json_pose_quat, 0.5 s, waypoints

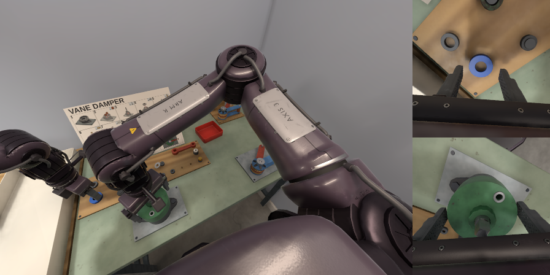R 349 55 91, 0 0 -100, -51 86 0, 110. L 503 271 44, 0 0 -100, -70 -72 0, 57. Base. Camera 128 -33 572, 62 -30 -72, -44 -90 0
{"right": {"position": [0.349, 0.055, 0.091], "rotation": [0.001, 0.264, -0.965, 0.000], "gripper": 0.110}, "left": {"position": [0.503, 0.271, 0.044], "rotation": [0.002, 0.926, -0.377, 0.000], "gripper": 0.057}, "base": [0.000, 0.000, 0.000]}

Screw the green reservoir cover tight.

{"right": {"position": [0.350, 0.056, 0.090], "rotation": [0.002, 0.510, -0.860, 0.001]}, "left": {"position": [0.503, 0.272, 0.044]}}
